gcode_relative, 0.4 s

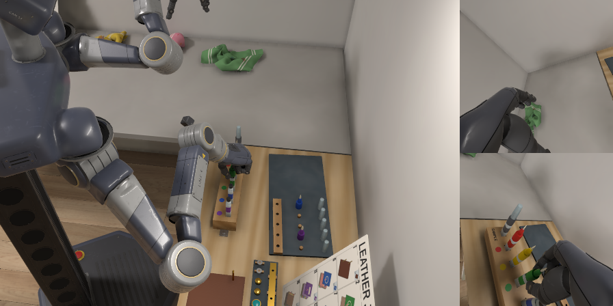R 437 -164 114, 0 0 -100, 99 16 0, 7, tips 16 32 125, 15 63 125, 7 45 70, -10 41 62, -22 41 56. L 478 262 382, 0 0 -100, -100 0 0, 96, tips 15 12 123, 21 -106 124, 4 -106 125, -13 -107 122, -28 -104 102. Base. Camera 97 -908 1041, 28 63 -72, 91 -40 0

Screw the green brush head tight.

T1 G91 G1 X0.0 Y0.0 Z0.0 A0.0 B0.0 C0.0 S3.9
T1 M100 (thumb) -14.5 5.1 -0.1
T1 M100 (index) 14.0 -5.1 0.0
